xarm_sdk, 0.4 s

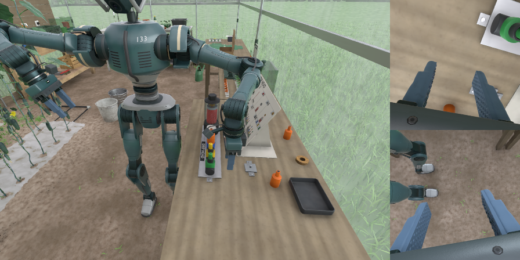R 381 -173 303, -6 43 -90, 99 16 1, 66. L 456 427 155, 0 0 -100, -100 -5 0, 48. Base. Camera 992 353 648, -82 -7 -56, -8 100 -1
right.set_servo_cartesian([381.1, -173.2, 303.2, 179.7, -25.5, 99.3])
right.set_gripper_position(507)
left.set_servo_cartesian([455.9, 427.1, 155.3, -179.9, -0.3, -86.9])
left.set_gripper_position(369)
base.move(0.0, 0.0, 0.0)

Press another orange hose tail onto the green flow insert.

right.set_servo_cartesian([381.2, -173.6, 303.4, 179.6, -25.5, 99.3])
left.set_servo_cartesian([445.4, 476.2, 144.5, -179.9, -0.2, -86.0])
left.set_gripper_position(446)
base.move(0.4, 0.1, 0.0)
